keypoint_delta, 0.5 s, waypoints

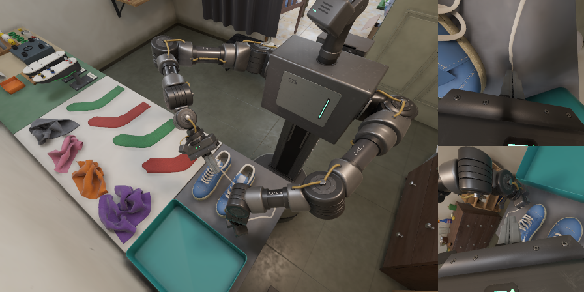R -38 653 343, 48 65 -58, -85 50 -14, 0. L 37 907 205, 0 100 0, 25 0 -97, 0. Base. Camera 920, -4 83 56, 100 4 0

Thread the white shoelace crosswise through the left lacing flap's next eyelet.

R500500500504498501496502499 L500498500503501486496501513 B500500500
